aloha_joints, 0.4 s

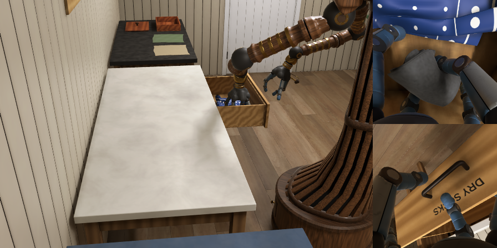R joints 95 59 -133 125 32 -52 15, 482 -259 730, 39 27 -88, 72 51 47, 40, tips 0 -30 179, 143 0 160, 0 30 179, -146 0 158. L joints 19 62 -113 81 63 -65 154, 599 -12 646, 0 0 -100, -17 -99 0, 10, tips 0 9 179, 78 0 185, -3 -20 180, -95 0 185. Torso joints 366. Base. Camera -151 1955 1689, 43 -77 -47, -87 -49 0
[0.335, 1.083, -1.977, 1.419, 1.098, -1.140, 2.691, 0.05, 0.000, 0.009, 0.179, 0.078, 0.000, 0.185, -0.003, -0.020, 0.180, -0.095, 0.000, 0.185, 1.658, 1.024, -2.317, 2.177, 0.562, -0.911, 0.260, 0.20, 0.000, -0.030, 0.179, 0.143, 0.000, 0.160, 0.000, 0.030, 0.179, -0.146, 0.000, 0.158, 0.366, 0.000, 0.000, 0.000]

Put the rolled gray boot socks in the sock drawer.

[0.336, 1.083, -1.977, 1.420, 1.097, -1.139, 2.691, 0.08, 0.000, 0.012, 0.179, 0.078, 0.000, 0.185, 0.000, -0.023, 0.180, -0.096, 0.000, 0.185, 1.658, 1.024, -2.317, 2.177, 0.562, -0.911, 0.260, 0.21, 0.000, -0.030, 0.179, 0.147, 0.000, 0.157, 0.000, 0.029, 0.179, -0.146, 0.000, 0.158, 0.366, 0.000, 0.000, 0.000]
